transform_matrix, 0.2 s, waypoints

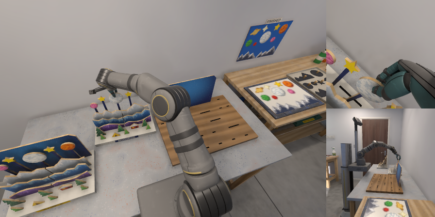R 636 204 216, 2 -1 -100, 100 -6 2, 2, tips 13 33 104, 18 46 105, 3 47 105. Base. Head -18 49. Camera 14 135 760, 62 -20 -75, -31 -95 0
matrix: 0.064 0.998 0.020 0.636 0.998 -0.064 -0.011 0.204 -0.009 0.021 -1.000 0.216; gripper: 0.002; thumb: 0.013 0.033 0.104; index: 0.018 0.046 0.105; middle: 0.003 0.047 0.105
base: 0.000 0.000 0.000
head: -0.314 0.855

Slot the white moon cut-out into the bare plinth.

matrix: 0.064 0.998 0.020 0.637 0.998 -0.063 -0.011 0.205 -0.010 0.021 -1.000 0.209; gripper: 0.000; thumb: 0.014 0.043 0.100; index: 0.018 0.039 0.102; middle: 0.003 0.043 0.103
